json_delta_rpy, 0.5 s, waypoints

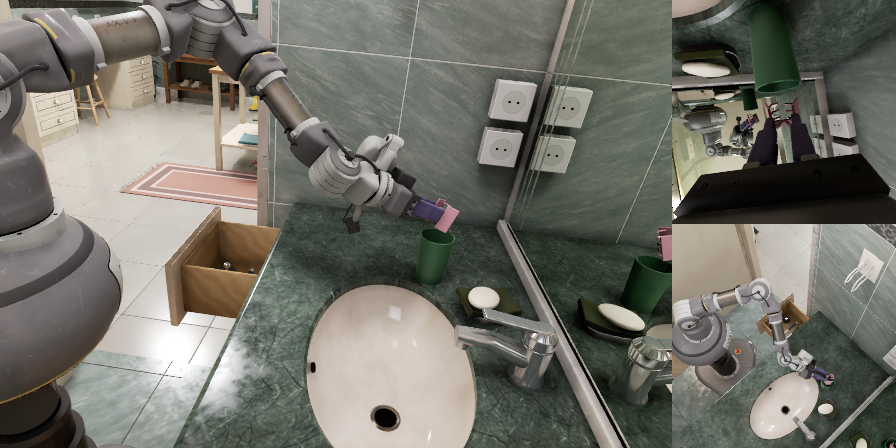R 682 -222 335, 87 -29 -40, 32 95 0, 22. Camera 44 -681 677, 59 67 -45, 78 -62 9

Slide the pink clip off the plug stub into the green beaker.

{"arm": {"position": {"x": 4.7, "y": -1.5, "z": -20.6}, "rotation": {"roll": -0.3, "pitch": -0.4, "yaw": 0.0}, "grip": 0.20}}
